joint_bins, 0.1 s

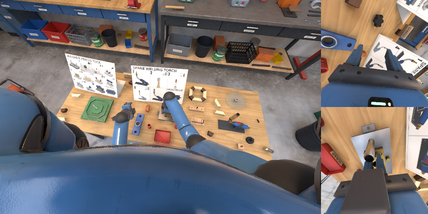R joints -31 17 69 0 -86 -56, 469 19 62, 0 0 -100, 100 -5 0, 14. L joints 11 -24 116 0 -52 -80, 422 282 136, 63 12 -77, 71 31 63, 65. Torso joints 838. Base. Camera 91 11 923, 43 7 -90, 17 -99 0

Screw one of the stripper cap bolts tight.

128 129 127 128 128 127 0 128 128 128 128 128 128 176 128 128 128 128
